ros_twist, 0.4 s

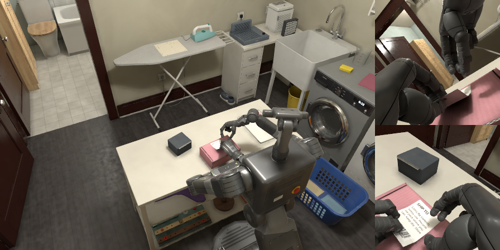R 485 -59 930, -18 42 -89, 87 50 6, 30, tips 15 25 125, 24 69 126, 6 69 125, -10 40 66, -22 39 60. L 431 -11 913, 70 8 -71, -70 -7 -71, 0, tips 15 -41 123, 23 -52 125, 6 -54 124, -10 -42 56, -22 -42 51. Base. Camera -550 685 2209, 67 -31 -68, -44 -90 -2

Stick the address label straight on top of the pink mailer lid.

right_twist: {linear: {x: 0.003, y: 0.103, z: -0.086}, angular: {x: 0.04, y: 0.02, z: 0.09}}
right_gripper: {position: 0.030}
right_thumb: {thumb_x: 0.000, thumb_y: 0.000, thumb_z: 0.000}
right_index: {index_x: 0.000, index_y: 0.000, index_z: 0.000}
right_middle: {middle_x: 0.000, middle_y: 0.000, middle_z: 0.000}
right_ring: {ring_x: 0.000, ring_y: 0.000, ring_z: 0.000}
right_little: {little_x: 0.000, little_y: 0.000, little_z: 0.000}
left_twist: {linear: {x: -0.006, y: 0.000, z: -0.030}, angular: {x: 0.00, y: 0.00, z: 0.00}}
left_gripper: {position: 0.000}
left_thumb: {thumb_x: 0.000, thumb_y: 0.000, thumb_z: 0.000}
left_index: {index_x: 0.000, index_y: 0.000, index_z: 0.000}
left_middle: {middle_x: 0.000, middle_y: 0.000, middle_z: 0.000}
left_ring: {ring_x: 0.000, ring_y: 0.000, ring_z: 0.000}
left_little: {little_x: 0.000, little_y: 0.000, little_z: 0.000}
cmd_vel: {linear: {x: 0.000, y: 0.000}, angular: {z: 0.000}}
